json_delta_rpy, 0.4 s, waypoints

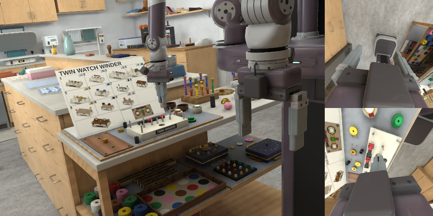R 176 -457 126, -1 -1 -100, -43 90 0, 4. L 405 175 195, 0 0 -100, 0 -100 0, 94. Base. Camera 842 469 401, -56 -79 -26, -79 60 -10

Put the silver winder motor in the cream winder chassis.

{"right": {"position": {"x": 43.1, "y": 37.5, "z": -36.8}, "rotation": {"roll": 0.4, "pitch": -0.2, "yaw": 7.4}, "grip": 0.00}, "left": {"position": {"x": 0.3, "y": 0.1, "z": -0.3}, "rotation": {"roll": -0.1, "pitch": 0.0, "yaw": 0.0}}}
